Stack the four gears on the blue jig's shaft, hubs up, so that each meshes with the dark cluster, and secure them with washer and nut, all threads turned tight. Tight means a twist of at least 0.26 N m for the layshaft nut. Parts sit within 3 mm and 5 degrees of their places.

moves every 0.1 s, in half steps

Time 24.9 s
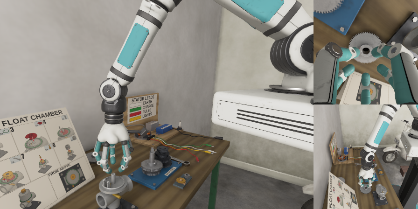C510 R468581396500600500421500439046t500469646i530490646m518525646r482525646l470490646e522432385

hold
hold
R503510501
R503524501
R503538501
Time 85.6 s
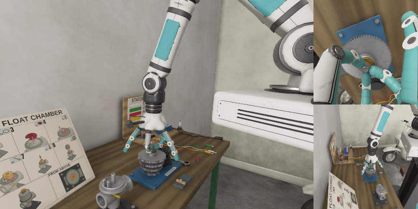C510 R499575414500600500539499592014t500485633i592470644m510511633r493514633l401468640e538420396

R504498495500608500500i497501501m488486485r510482484l506502503
R504498495498610501500
R503500493500610500500t500518483i498500501m483487484r506479483l505502503
R503500493500610500500m482488483l505502502
R501500494500610500500
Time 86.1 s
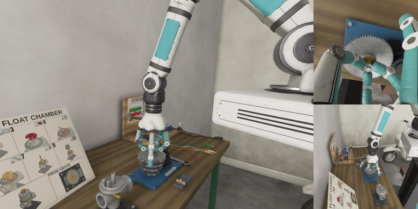C510 R499575413500600500598500518016t500486633i589471645m519506633r495513632l410471644e538419396

R502500499500600500500m475491482r505482486
R503500501500562500500
Rt501518483m472495482r503479485
hold
Rt501517483m473498484r505478484
R502498499t501517483m472498483r505477483
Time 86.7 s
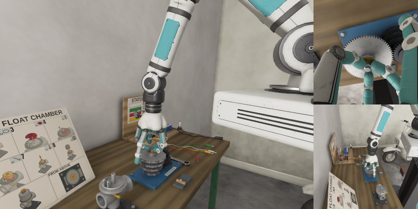C510 R498575413500600500598500481016t500487632i589471645m518504632r495516632l411471645e538419396

Rt501517483
R503498498t502517484m471499483
Rt502516485r505477484
Rt502516485r506476483
Rt501510491m482497489r504485490
Rt500502499m497500499r501497499
Rt500499500m500501500r500500501
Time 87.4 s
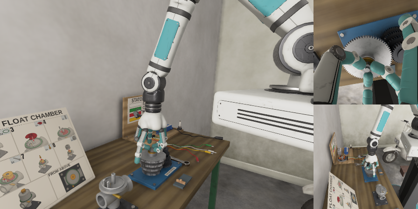C510 R498575414501600500598499481015t500487632i589471645m516504632r494516633l411471645e538419396

Rm501501500r499501500
Rt500498500m500502500
Rt500498500m500502500r498501500
Rt500495500i503499499m501506500r497503500l497499499
Rt500493501i512496493m500511501r495504500l488496493
